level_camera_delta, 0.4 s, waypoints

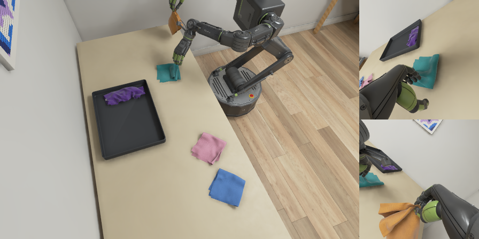R -27 832 1355, -33 92 -22, -77 -40 -49, 0, tips 16 42 123, 21 57 125, 4 55 125, -12 51 122, -27 53 109. L 7 984 1061, 3 100 5, 68 -6 73, 56, tips 15 -11 124, 21 -82 125, 4 -83 125, -12 -83 122, -27 -85 109. Base. Camera 1835, 0 85 52, 100 0 0

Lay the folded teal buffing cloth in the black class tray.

R497500508500500501500t501511496i499492497m501497499r500500500l500500500 L490519507500495500500t500500501i501499500m500500500r500499500l500499500 B500500500
